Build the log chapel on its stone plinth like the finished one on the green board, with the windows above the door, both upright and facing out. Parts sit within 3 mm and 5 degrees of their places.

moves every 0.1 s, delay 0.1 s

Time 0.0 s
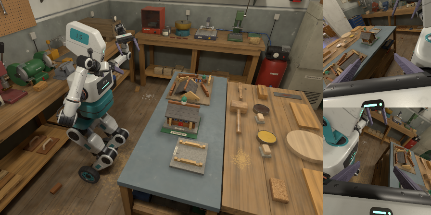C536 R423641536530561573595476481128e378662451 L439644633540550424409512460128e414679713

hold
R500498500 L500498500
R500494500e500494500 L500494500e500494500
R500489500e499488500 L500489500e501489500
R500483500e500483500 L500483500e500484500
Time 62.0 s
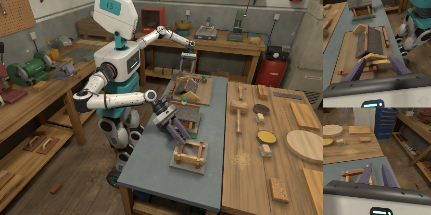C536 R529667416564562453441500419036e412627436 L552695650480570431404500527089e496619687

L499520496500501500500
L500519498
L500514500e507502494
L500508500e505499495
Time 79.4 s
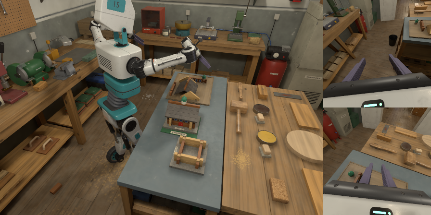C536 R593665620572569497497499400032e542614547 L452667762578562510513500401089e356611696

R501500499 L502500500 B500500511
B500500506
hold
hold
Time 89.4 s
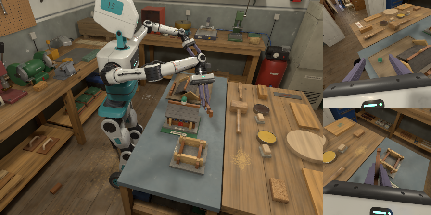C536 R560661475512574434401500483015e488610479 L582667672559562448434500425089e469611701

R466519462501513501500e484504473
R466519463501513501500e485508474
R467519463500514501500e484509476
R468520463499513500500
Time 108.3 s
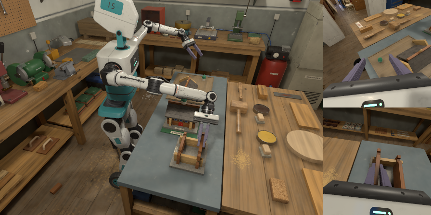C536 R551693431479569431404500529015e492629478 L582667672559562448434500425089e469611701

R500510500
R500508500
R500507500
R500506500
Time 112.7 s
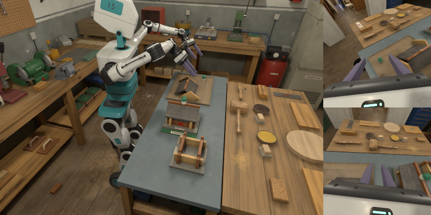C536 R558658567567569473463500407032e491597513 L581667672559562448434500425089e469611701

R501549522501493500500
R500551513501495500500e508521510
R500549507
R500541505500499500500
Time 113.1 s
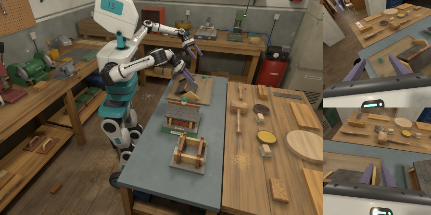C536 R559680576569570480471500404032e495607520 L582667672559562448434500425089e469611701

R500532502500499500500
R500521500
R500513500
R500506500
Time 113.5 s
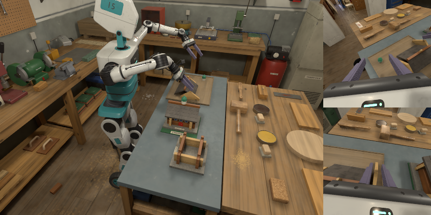C536 R559692577569569480472500404032e498615523 L582667672559562448434500425089e469611701

hold
hold
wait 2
R502504499
R504508499
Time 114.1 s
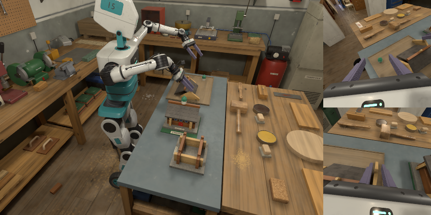C536 R559693577569570480472500404032e498615523 L582667672559562448434500425089e469611701

R506515498
R506520498
R504522499
R501519500
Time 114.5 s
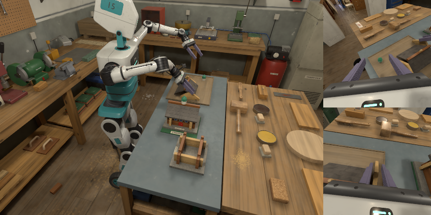C536 R561700576569570480472500404032e499619524 L582667672559562448434500425089e469611701

R500514500
R500508500
R500504500
hold
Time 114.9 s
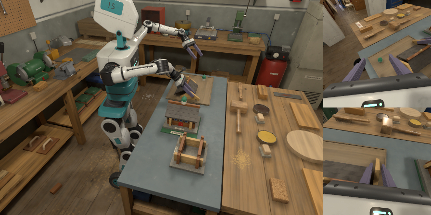C536 R561706576569570480472500404032e499624525 L582667672559562448434500425089e469611701

hold
R500499500500499500468
hold
R500500499500500500500
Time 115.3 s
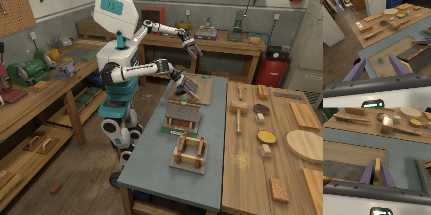C536 R561706576569569481473500404032e499624525 L582667672559562448434500425089e469611701

hold
hold
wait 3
R500495500
R500487500
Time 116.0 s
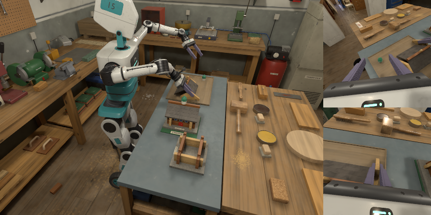C536 R561706576569570481473500404015e499624524 L582667672559562448434500425089e469611701

R500474500
R500464499e496476494
R500456497
R499450495
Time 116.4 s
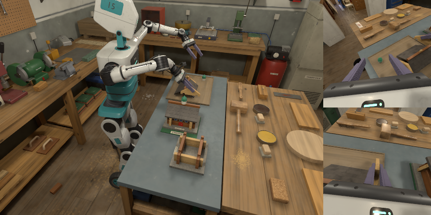C536 R561693576569569481473500404015e498617522 L582667672559562448434500425089e469611701

R499448491
R498449487
R498450482
R497453477
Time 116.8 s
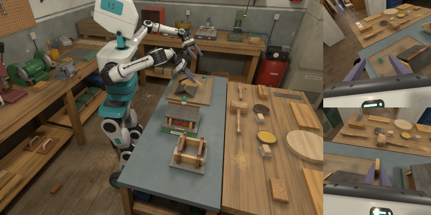C536 R560670571569570481473500404015e495605515 L582667672559562448434500425089e469611701

R496458470e486476470
R496463464e484479465
R495470457e483485460
R494478453e482491457
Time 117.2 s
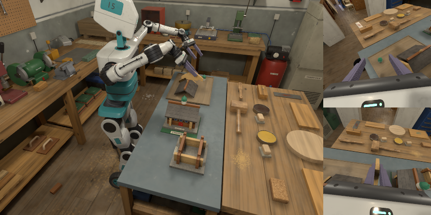C536 R559652557569569481473500404015e489594502 L582667672559562448434500425089e469611701

R494486450e481496455
R494491448e479500455
R493494448e477504456
R493495448500501501500e475507458
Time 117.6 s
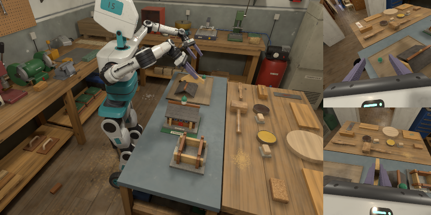C536 R555646532569569481473501404015e477593476 L582667672559562448433500425089e469611701

R494495447e473509460
R493496447e471510462
R493495448e469512464
R493495448e468515467
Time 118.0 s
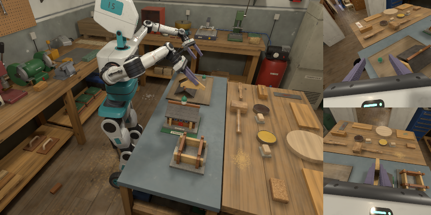C536 R553644511569570481473501404015e468596463 L582667672559562448433500425089e469611701

R493495448500501500500e468517470
R494495448e468518474
R494495447e469518478
R493495447
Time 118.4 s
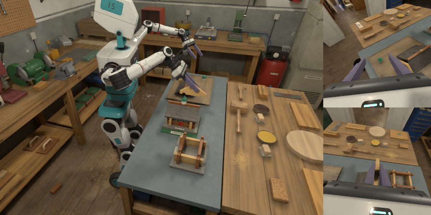C536 R550642488569570481472501404015e453604449 L582667672559562448434500425089e469611701

R493494448
R493495448
R493495448
R493495448
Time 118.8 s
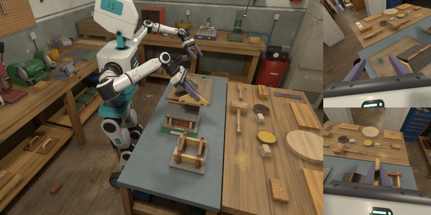C536 R547640465569570481472501404015e440613441 L582667672559562448434500425089e469611701

R493498447
R494502448e481512495
R494509450499501500500
R494518453
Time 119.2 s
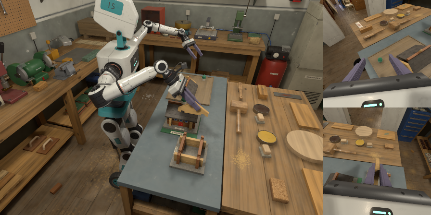C536 R544640441569570481472501404015e431620438 L582667672559562448434500425089e469611701

R494530459
R495538465
R497545473500501500500
R498548481
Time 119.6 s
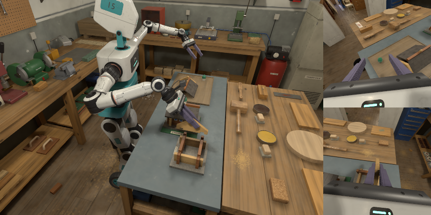C536 R542654424568570480471500404015e425627436 L582667672559562448434500425089e469611701

R498548488
R498545493
R499539496
R500530499
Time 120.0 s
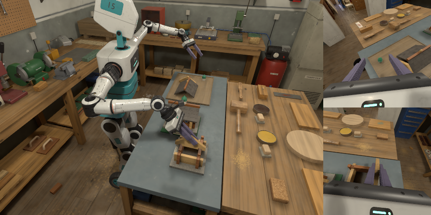C536 R541675419568570479471500404015e421632436 L582667672559562448434500425089e469611701

R500520500
R499512500
R499505500
hold
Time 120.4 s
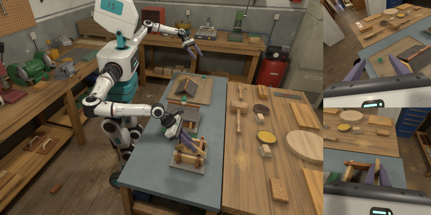C536 R541683419568570479471500404015e420633436 L582667672559562448434500425089e469611701

hold
hold
R500500500
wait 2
R500503501
R500507501
R500510501
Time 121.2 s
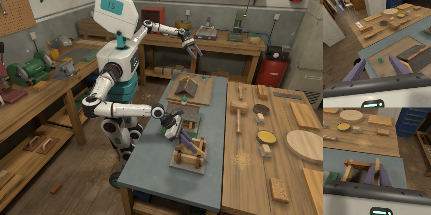C536 R541685419568570479471500404015e420633436 L582667672559562448434500425089e469611701

R500510501
R500509500
R500508500
R500507500
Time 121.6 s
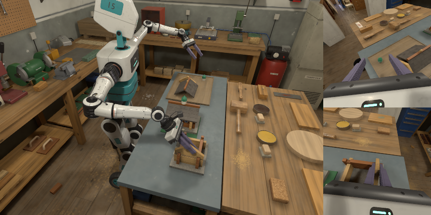C536 R541689419568570479471500404015e421634436 L582667672559562448434500425089e469611701

R500505500
R500503500
hold
hold
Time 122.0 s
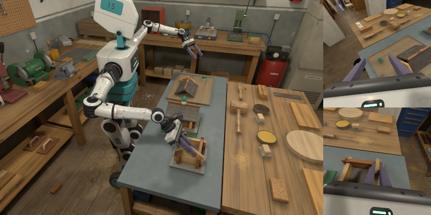C536 R541690419568570479471500404015e421634436 L582667672559562448434500425089e469611701

R500501500500500500521
hold
hold
hold
hold
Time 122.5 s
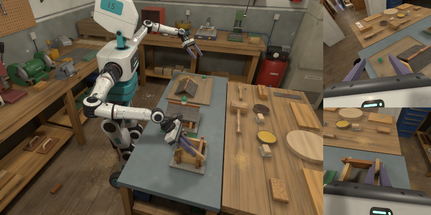C536 R541690419569570479471500404021e420634436 L582667672559562448434500425089e469611701

hold
hold
hold
R500494500
R500487500
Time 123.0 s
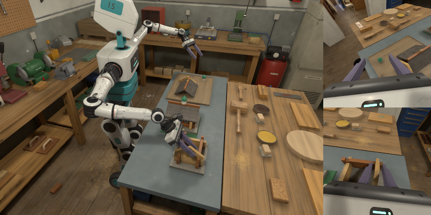C536 R541690419568570479471500404036e421634436 L582667672559562448434500425089e469611701

R500475501
R501465503500500500494
R503464512500502500500
R505468523500504501488
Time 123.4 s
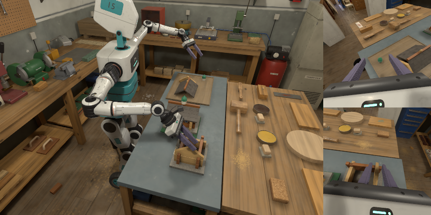C536 R542678420568570479470500404033e420633436 L582667672559562448434500425089e469611701

R507475534500506501500
R508481540500507501500e519484502
R508485537500506500500e520482502
R506488528500505500500
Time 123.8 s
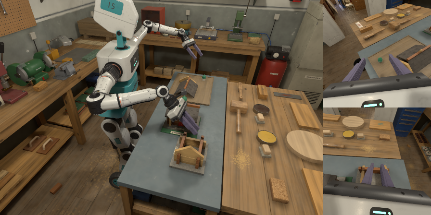C536 R545668436566570473462500407024e426629436 L582667672559562448434500425089e469611701

R503494519501503501500
R502496512
R501498506501501500500
hold
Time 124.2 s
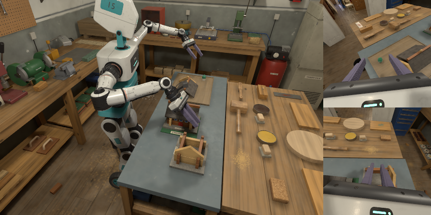C536 R546665443564571471458500409024e432624437 L582667672559562448434500425089e469611701

hold
hold
B500500503
B500500511
B500500523
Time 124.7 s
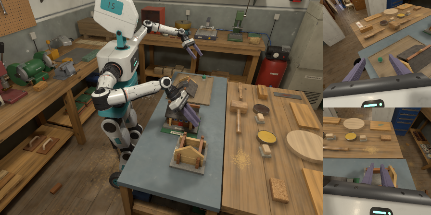C536 R547665444564571471458501409024e433624437 L581667673559562448434500425089e468611701

R501500501 L500500501 B500500536
L499500502 B500500547
R501500501 B500500556
R500500501499499500500 L499500501 B500500564
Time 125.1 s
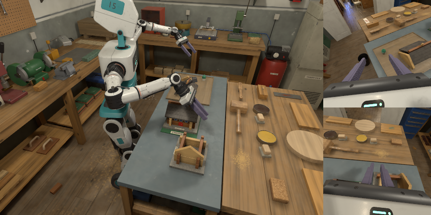C536 R562665461567571479470501405024e447624440 L568667692565562456444500417089e455611705

R500500501 B500500570
R500500501500500500500 B500500573
B500500575
L500500500 B500500575
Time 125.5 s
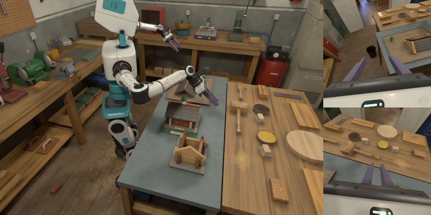C536 R583665495570571494492500400024e475624449 L539667722573562471463500407089e427611710

B500500573
B500500568
B500500562
B500500554
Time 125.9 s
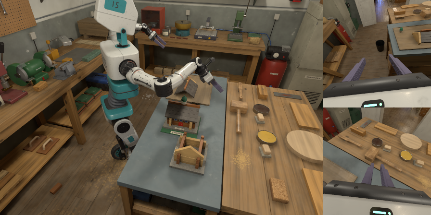C536 R597665533570571509513500401024e502624465 L504667745577562487484500401089e396611709

R500500499 B500500544
L501500499 B500500532
R500500499 B500500521
R500500498 L502500499
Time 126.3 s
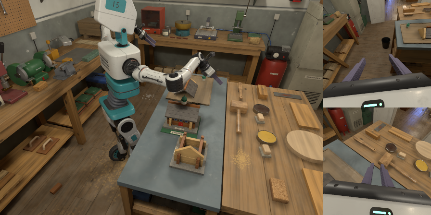C536 R600665555568571518525500403024e516624478 L482667754578562497496500400089e378611705

hold
hold
L501500500
hold
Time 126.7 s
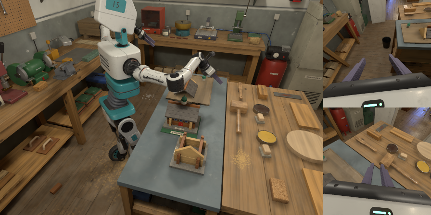C536 R601665556568571519526500403024e517624479 L481667754578562498497500400089e376611704

hold
hold
R498501504500501500500
R495502510500502500500
R490504519500503500500
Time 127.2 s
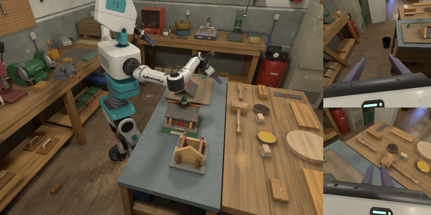C536 R600665557568571518525500403024e518624479 L482667754578562498497500400089e376611704

R485505527500505501500
R481507534500506501500
R478508540500507501500e521482537
R476509542500508501500e521480544
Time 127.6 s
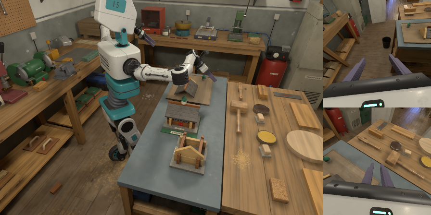C536 R593668570569572513518501402024e524620487 L481667754578562498497500400089e376611704

R476509543499508501500
R476509543500508501500
R476508543501508501500
R476509542500508501500
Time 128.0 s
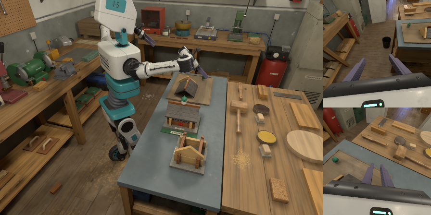C536 R582672589569572504505500400024e533612509 L482667754578562498497500400089e376611704

R476509543500507500500e505494558
R476509543500507500500e501496558
R476508542500507501500e497500557
R476508542500507501500e493503556
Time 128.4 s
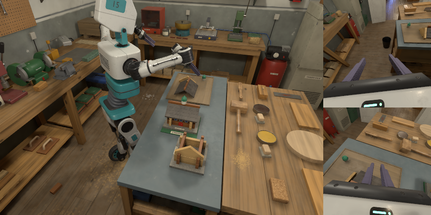C536 R571675608568573495493500400024e535610535 L482667754578562498497500400089e376611704

R476509543501508501500
R476510543501508501500
R477510542500507501500
R478512539500506500500
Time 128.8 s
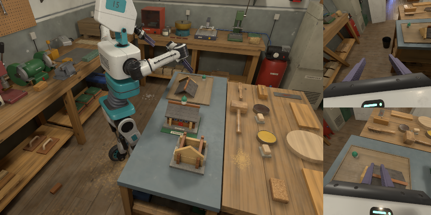C536 R561679627566574487481500402024e530613560 L482667754578562498497500400089e376611704

R480515535501506500500
R485517527501504500500
R490517518501502500500
R495513510501501500500
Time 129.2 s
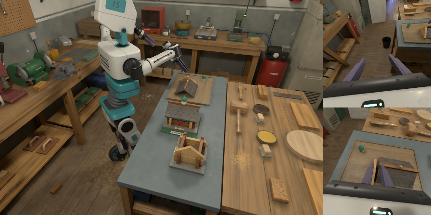C536 R552687641564574482473500404024e520621581 L481667754578562498497500400089e376611704

R498509504
R500505501500500500500
hold
hold
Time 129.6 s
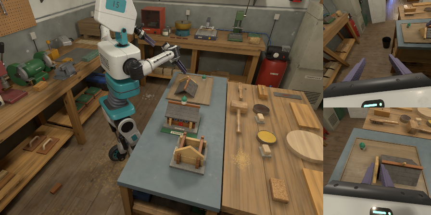C536 R552690642564574481472500404024e519623582 L482667754578562498497500400089e376611704

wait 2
R502503499
R504508499
R506515498
R507520498
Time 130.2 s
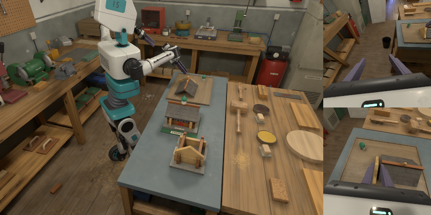C536 R553691642564574482472500404024e519624582 L481667754578562498497500400089e376611704

R505521499
R502519500
R500514500
R499509500
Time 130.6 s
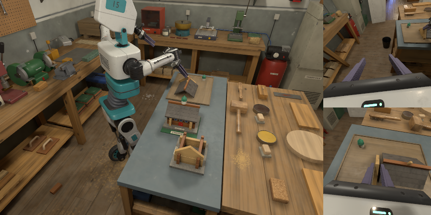C536 R555700641564574481472500404024e519629582 L482667754578562498497500400089e376611704

hold
hold
R500500500500500500476
hold
hold
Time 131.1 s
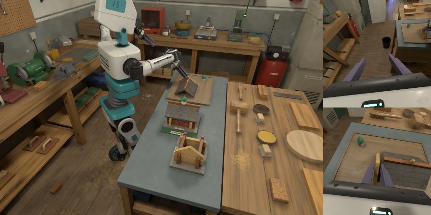C536 R555702641564574482472500404024e519630582 L481667754578562498497500400089e376611704

hold
hold
hold
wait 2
R500494500
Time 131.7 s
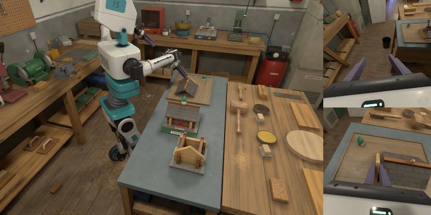C536 R555702641564574481472500404015e519630582 L481667754578562498497500400089e376611704

R500487500
R501475499
R501464499
R502455497500499500500
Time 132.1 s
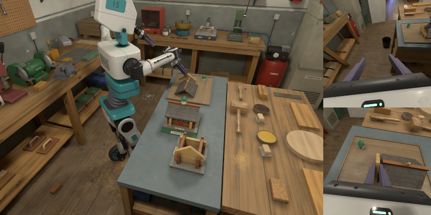C536 R555694641564574482472500404015e520627581 L482667754578562498497500400089e376611704

R504450494500497500500
R508449489500495500500
R512451485499493500500
R518457478499489500500
